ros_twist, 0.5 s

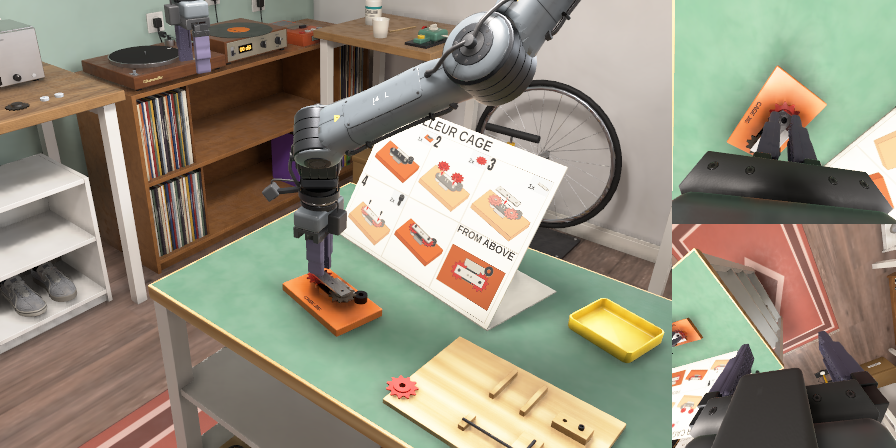R 392 -486 1175, 0 0 -100, 0 -100 0, 94. L 347 -42 907, 0 0 -100, -86 -52 0, 16. Base. Camera 830 819 1539, -45 -75 -49, -86 51 0

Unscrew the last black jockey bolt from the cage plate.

right_twist: {linear: {x: 0.000, y: 0.000, z: 0.000}, angular: {x: 0.00, y: 0.00, z: 0.00}}
right_gripper: {position: 0.094}
left_twist: {linear: {x: 0.000, y: 0.000, z: -0.009}, angular: {x: 0.00, y: 0.00, z: 0.00}}
left_gripper: {position: 0.000}
cmd_vel: {linear: {x: 0.000, y: 0.000}, angular: {z: 0.000}}
